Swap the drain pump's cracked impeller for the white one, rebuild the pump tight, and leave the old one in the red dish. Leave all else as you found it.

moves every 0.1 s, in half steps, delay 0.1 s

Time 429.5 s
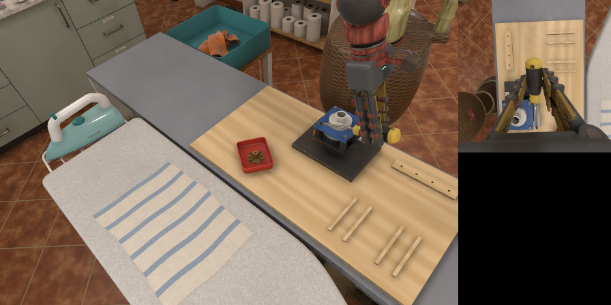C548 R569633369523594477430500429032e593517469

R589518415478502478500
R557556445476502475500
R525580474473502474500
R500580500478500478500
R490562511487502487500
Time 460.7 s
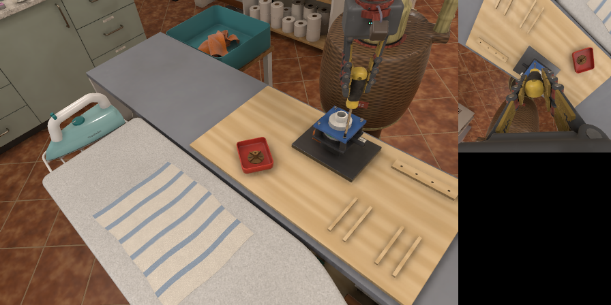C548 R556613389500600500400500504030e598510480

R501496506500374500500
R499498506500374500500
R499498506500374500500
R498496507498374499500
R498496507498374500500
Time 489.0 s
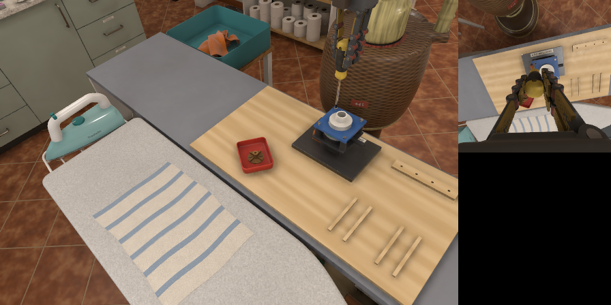C548 R557613418500600500548500412030e606505501

R502502501500630500500
R502502501502628500500
R500502500502628500500
R500502500502628500500
R500502502500628500500
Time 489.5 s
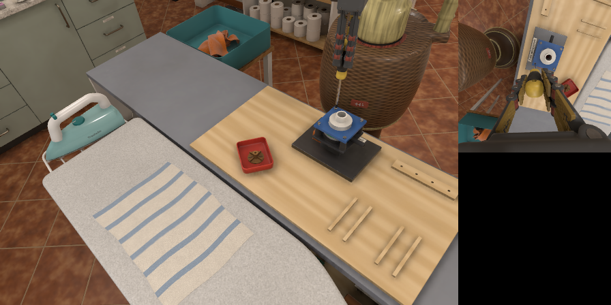C548 R557613417500600500444500417030e606505501

R499502502500628500500
R499502502500628500500
R498500500502622500500
R499496502502580500500
R499492504500528500500
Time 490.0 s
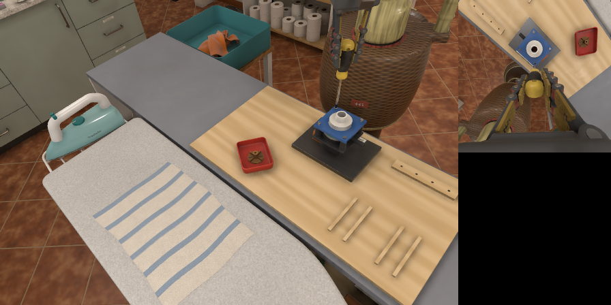C548 R557613417500600500400500510030e606505501

R501490506498460500500
R503492505498408500500
R503496505500380500500
R501498506500374500500
R499498506500374500500
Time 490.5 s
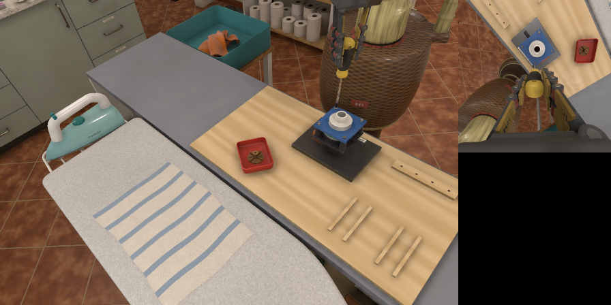C548 R557612417500600499404500473030e607505502

R499496506500374498500
R499496506500374500500
R499496506498374500500
R498498507498374500500
R498496507498374500500
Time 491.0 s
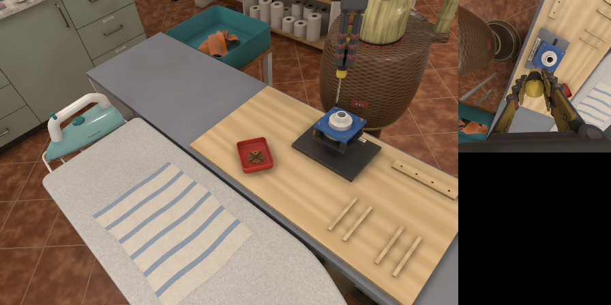C548 R557612418500600500480500402030e607505502

R497496505500374500500
R497496503500374500500
R497498503500374500500
R495498503498374500500
R497498503498374500500
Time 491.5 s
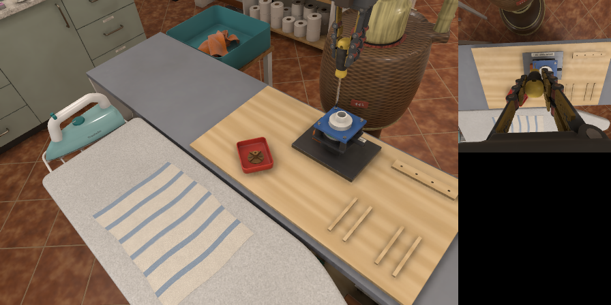C548 R556612418500600500578500437030e607505502

R496496501498374500500
R498496499500374500500
R498496499500374500500
R498498499498374500500
R498496500498374500500
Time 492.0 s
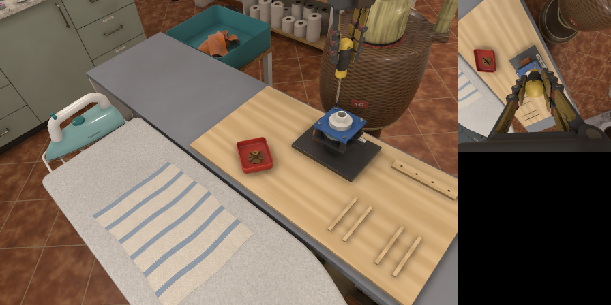C548 R556612418500600500596500530030e606505501

R500496500498376500500
R502496500498382500500
R500502500498422500500
R500506502
R499504502500494500500
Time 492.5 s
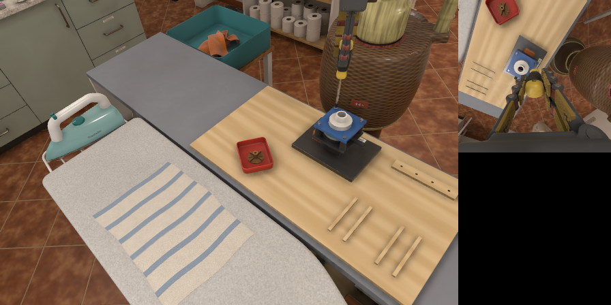C548 R556613417500600500519500598030e606505501

hold
hold
R501502504
hold
R501502504500528500500
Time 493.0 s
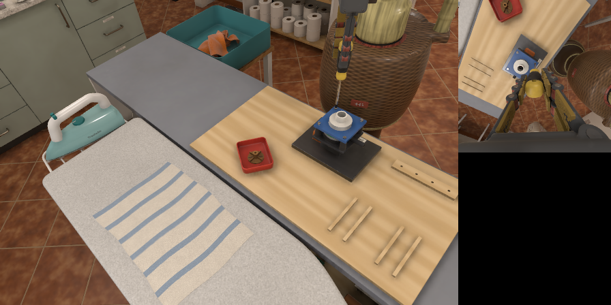C548 R555613417500600500516500599030e606505500

R499502504500574500500
R499502506500612498500
R499502506500626498500
R499502506500628500500
R501502506502628500500
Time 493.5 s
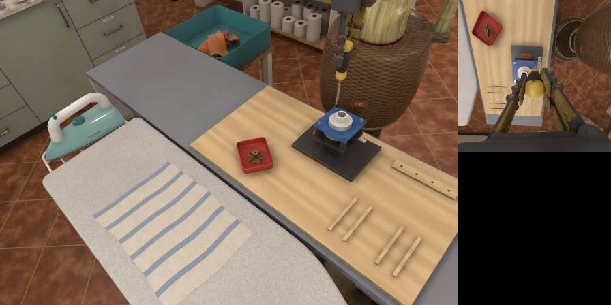C548 R555613417500600500571500570030e606505501

R501502506500628500500
R503502505500628500500
R503502505500628500500
R503502505500628500500
R503502505500628500500
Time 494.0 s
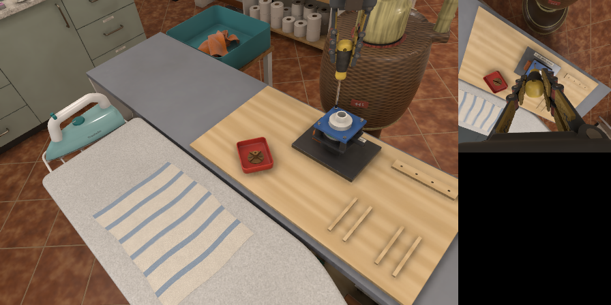C548 R556613418500600500598500480030e606505501

R503502503500628500500
R503502503502628500500
R502502501502630500500
R502502501502630500500
R502502501500628500500
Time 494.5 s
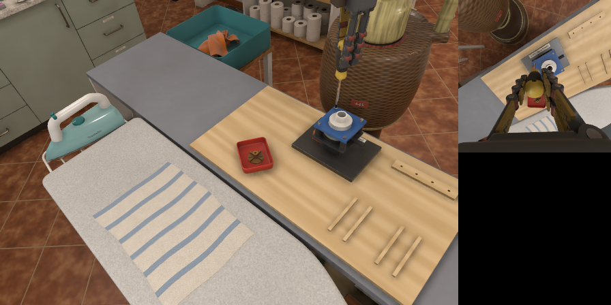C548 R557613418500600500517500401030e606505501

R500502502500628500500
R500502502500628500500
R500502502502628500500
R498502500502628500500
R498502500502628500500
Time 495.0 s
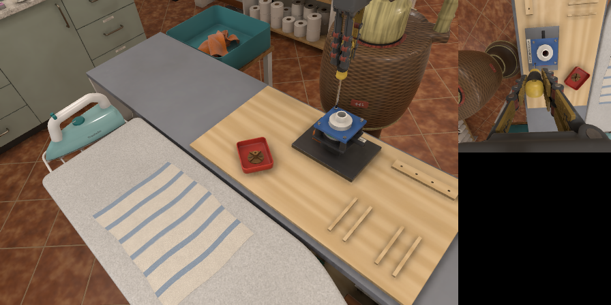C548 R557613417500600499420500440030e606505501

R499502502502630500500
R499498502500604500500
R499494504500556500500
R501490504500492500500
R501490506500430500500
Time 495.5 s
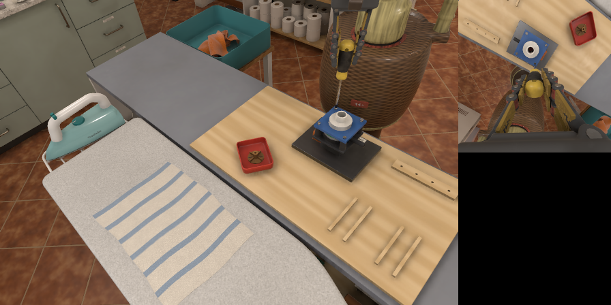C548 R557613416500600500403500523030e606505501

R503494505500390500500
R501498506500376498500
R501498506498374499500
R499496506498374499500
R499496506498374500500
